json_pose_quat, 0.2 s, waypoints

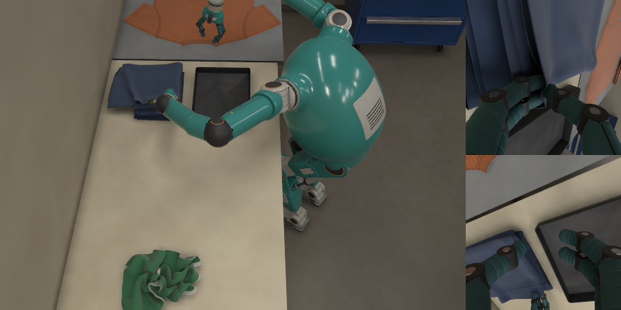R 516 74 197, 14 10 -99, -95 -25 -16, 35, tips 0 -27 145, 12 26 147, -12 25 146. L 500 349 76, 42 -61 -67, 39 -55 74, 0, tips 0 7 147, 12 -6 148, -12 -7 147. Base. Camera -518 1363 1651, 34 -47 -81, -82 -58 0
{"right": {"position": [0.516, 0.074, 0.197], "rotation": [0.081, -0.791, 0.606, -0.025], "gripper": 0.035, "thumb": [0.000, -0.027, 0.145], "index": [0.012, 0.026, 0.147], "middle": [-0.012, 0.025, 0.146]}, "left": {"position": [0.500, 0.349, 0.076], "rotation": [0.387, 0.872, 0.275, 0.120], "gripper": 0.000, "thumb": [0.000, 0.007, 0.147], "index": [0.012, -0.006, 0.148], "middle": [-0.012, -0.007, 0.147]}, "base": [0.000, 0.000, 0.000]}

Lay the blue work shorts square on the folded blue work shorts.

{"right": {"position": [0.515, 0.076, 0.197], "rotation": [0.081, -0.789, 0.609, -0.026], "gripper": 0.036, "thumb": [0.000, -0.027, 0.146], "index": [0.012, 0.027, 0.147], "middle": [-0.012, 0.026, 0.146]}, "left": {"rotation": [0.383, 0.873, 0.277, 0.119], "thumb": [0.000, -0.003, 0.142], "index": [0.012, 0.003, 0.144], "middle": [-0.012, 0.000, 0.144]}}
